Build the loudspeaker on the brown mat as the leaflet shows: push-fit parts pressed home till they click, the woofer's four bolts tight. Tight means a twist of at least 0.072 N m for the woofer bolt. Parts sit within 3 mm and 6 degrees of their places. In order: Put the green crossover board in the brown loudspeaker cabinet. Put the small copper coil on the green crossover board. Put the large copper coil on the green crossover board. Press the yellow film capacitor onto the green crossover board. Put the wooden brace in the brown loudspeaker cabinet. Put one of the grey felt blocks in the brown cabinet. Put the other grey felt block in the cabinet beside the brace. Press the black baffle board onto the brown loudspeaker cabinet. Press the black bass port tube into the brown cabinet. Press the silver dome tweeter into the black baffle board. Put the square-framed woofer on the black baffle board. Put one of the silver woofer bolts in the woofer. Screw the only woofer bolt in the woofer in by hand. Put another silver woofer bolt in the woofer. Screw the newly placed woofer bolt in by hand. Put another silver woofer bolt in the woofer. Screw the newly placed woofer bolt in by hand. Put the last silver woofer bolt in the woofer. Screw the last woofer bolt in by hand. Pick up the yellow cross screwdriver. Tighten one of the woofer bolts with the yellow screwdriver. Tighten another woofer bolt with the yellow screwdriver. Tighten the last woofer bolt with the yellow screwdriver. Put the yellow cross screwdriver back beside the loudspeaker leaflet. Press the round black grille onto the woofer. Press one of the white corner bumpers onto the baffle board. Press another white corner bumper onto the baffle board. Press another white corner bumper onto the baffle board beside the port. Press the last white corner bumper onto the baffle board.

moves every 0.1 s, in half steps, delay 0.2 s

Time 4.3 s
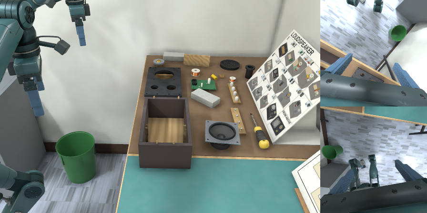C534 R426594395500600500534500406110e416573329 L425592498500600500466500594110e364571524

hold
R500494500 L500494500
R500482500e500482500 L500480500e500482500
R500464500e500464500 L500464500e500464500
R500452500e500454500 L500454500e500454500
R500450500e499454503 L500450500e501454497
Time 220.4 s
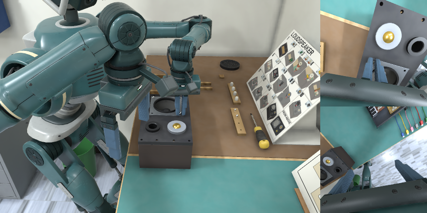C534 R489586352500600500464500407110e426565329 L518631434501600498401501514008e537586507

L506500508503608496500
L508500507505610496500
L507500506505608496500
L509500505503608496500
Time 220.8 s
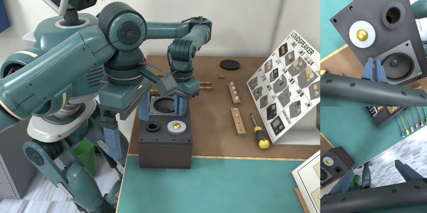C534 R489586353500600500464500407110e426565329 L517631434501600498452502588008e537587507

L509500505503608496500e500492504
L508500503503608496500
L508500503503608496500
L508500503501608497500
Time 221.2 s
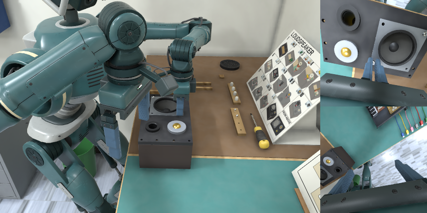C534 R489586353500600500464500407110e426566329 L517631435500600499522501598008e537587507

L507500501501608497500
L507500501501608497500
L506500499501608497500
L506498499501602497500
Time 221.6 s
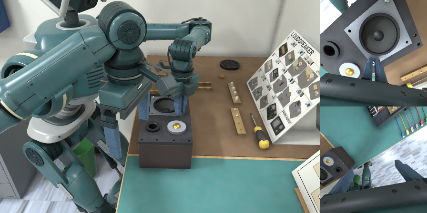C534 R489586353500600500464500407110e426566329 L518631435500600500586500550008e537588507

L506498499501564497500
hold
hold
L504498498
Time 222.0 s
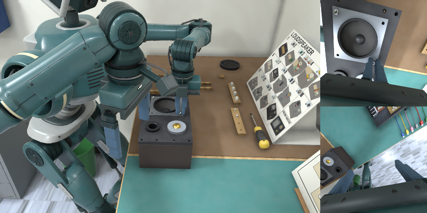C534 R489586353500600500464500407110e426566329 L518631435500600500600500493008e537588506

hold
hold
Re492492502 L500500500500500500500
hold
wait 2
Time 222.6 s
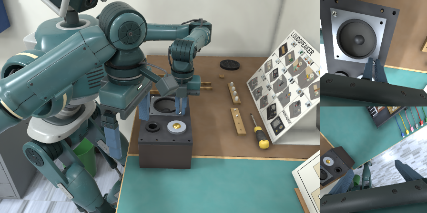C534 R489586353500600500464500407110e426565329 L518631435500600501600500493008e537588506

L500500500500500500515
L500500500500500500506
hold
hold
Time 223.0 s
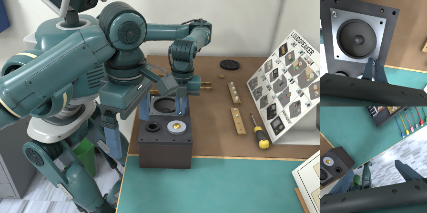C534 R489586353500600500464500407110e426565329 L518631435500600501600500493018e537588506

L502492499500498500500
L504470500499496498500
L513460505499480498500
L529476515499446498500
